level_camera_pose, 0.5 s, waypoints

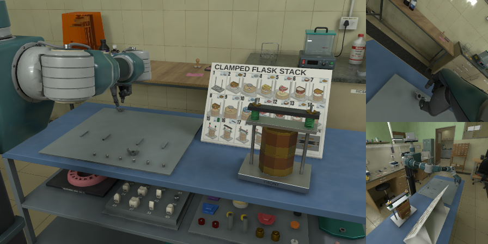R -297 492 1317, 0 100 0, 31 0 95, 18, tips 15 23 124, 15 70 125, 6 43 74, -10 40 66, -22 39 60. Base. Camera 1397, -1 41 91, 100 2 0
R426623579500600500531500595018t500500500i500500500m500500500r500500500l500500500 B500500500

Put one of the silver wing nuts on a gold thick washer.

R425631579500600501530499595018
